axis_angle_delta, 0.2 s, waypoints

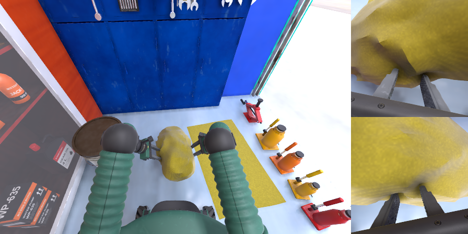R 549 -108 300, 5 55 -83, 98 12 14, 44. L 527 110 305, 20 -49 -85, -98 -14 -15, 47. Base. Head 0 47. Camera 114 0 1097, 68 0 -73, 0 -100 0

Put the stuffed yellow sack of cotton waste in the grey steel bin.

right position: -1.7 1.8 5.1; rotation: 0.36 0.93 -0.07 7.1; gripper: 3.9
left position: -1.3 -1.7 5.1; rotation: -0.41 0.83 -0.38 7.3; gripper: 4.1
base: 0.0 0.0 0.0
